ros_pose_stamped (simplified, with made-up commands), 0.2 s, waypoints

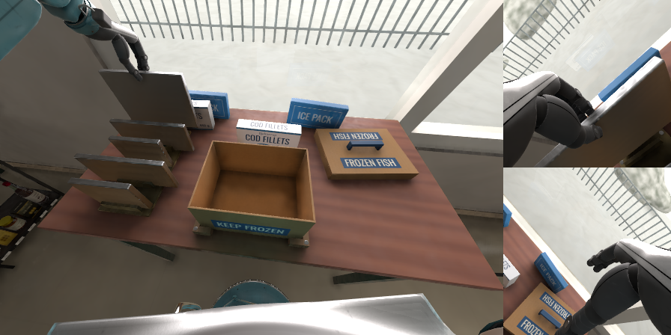R 482 -299 471, 0 0 -100, 100 0 0, 96, tips 15 -12 123, 21 106 124, 4 106 125. L 702 280 235, 0 0 -100, -98 20 0, 11, tips 15 -34 124, 21 -60 125, 4 -60 126. Base. Head -4 53. Camera 182 -4 458, 60 -4 -80, -6 -100 0
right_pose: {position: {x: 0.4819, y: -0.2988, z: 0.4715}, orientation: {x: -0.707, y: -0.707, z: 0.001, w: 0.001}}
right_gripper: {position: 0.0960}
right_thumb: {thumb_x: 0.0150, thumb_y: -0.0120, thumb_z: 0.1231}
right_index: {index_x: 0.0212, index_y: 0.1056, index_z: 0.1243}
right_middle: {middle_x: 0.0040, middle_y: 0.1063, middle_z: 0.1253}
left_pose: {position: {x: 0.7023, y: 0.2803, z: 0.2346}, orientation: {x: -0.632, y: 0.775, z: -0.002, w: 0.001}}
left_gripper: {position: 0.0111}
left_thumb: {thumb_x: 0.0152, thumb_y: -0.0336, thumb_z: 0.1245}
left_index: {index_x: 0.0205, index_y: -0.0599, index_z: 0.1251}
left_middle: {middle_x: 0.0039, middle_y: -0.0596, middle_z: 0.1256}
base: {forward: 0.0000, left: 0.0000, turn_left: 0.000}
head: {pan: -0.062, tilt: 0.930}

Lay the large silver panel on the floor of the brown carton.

right_pose: {position: {x: 0.4818, y: -0.2988, z: 0.4716}, orientation: {x: -0.707, y: -0.707, z: 0.001, w: 0.001}}
left_pose: {position: {x: 0.6970, y: 0.2511, z: 0.2761}, orientation: {x: -0.620, y: 0.784, z: -0.003, w: 0.003}}
left_gripper: {position: 0.0000}
left_thumb: {thumb_x: 0.0160, thumb_y: -0.0477, thumb_z: 0.1197}
left_index: {index_x: 0.0207, index_y: -0.0524, index_z: 0.1226}
left_middle: {middle_x: 0.0042, middle_y: -0.0547, middle_z: 0.1237}
base: {forward: -0.0001, left: 0.0001, turn_left: 0.000}
head: {pan: -0.063, tilt: 0.927}
